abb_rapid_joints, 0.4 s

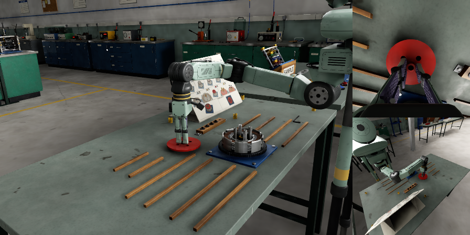R joints 0 100 -83 91 100 -97 72, 603 391 43, 0 0 -100, 34 -94 0, 22. Torso joints 607. Base. Camera -47 1216 468, 60 -73 -31, -78 -63 -4
MoveAbsJ [0.3,99.5,-82.8,91.0,99.9,-96.9,71.8], vmax, fine, tool0;
g_MoveTo 21.7;
Set_torso [607.2];
Set_base [0.0,0.0,0.0];

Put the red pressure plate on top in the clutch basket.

MoveAbsJ [3.2,105.1,-76.7,98.4,107.2,-100.3,83.7], vmax, fine, tool0;
g_MoveTo 0.0;
Set_base [-0.2,-0.2,0.0];
